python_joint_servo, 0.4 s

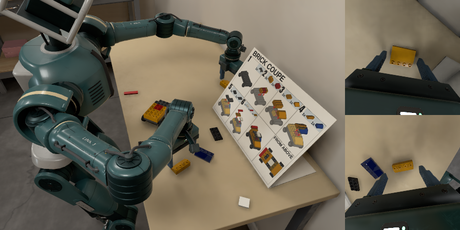R joints 102 43 -110 117 -88 76 124, 395 -154 919, 1 0 -100, -78 -63 -1, 86. L joints 87 30 -97 44 95 -81 48, 624 311 889, 1 -1 -100, 55 -83 1, 83. Torso joints 379. Base. Camera 376 -737 1661, -1 73 -69, 100 1 -1
right.servo_j([1.787, 0.744, -1.917, 2.048, -1.531, 1.322, 2.159])
right.gripper.move(0.086)
left.servo_j([1.518, 0.521, -1.699, 0.771, 1.656, -1.416, 0.833])
left.gripper.move(0.083)
torso.move(0.379)
base.move(0.000, 0.000, 0.000)

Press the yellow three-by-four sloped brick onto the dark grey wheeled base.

left.servo_j([1.497, 0.520, -1.696, 0.769, 1.647, -1.390, 0.833])
left.gripper.move(0.054)
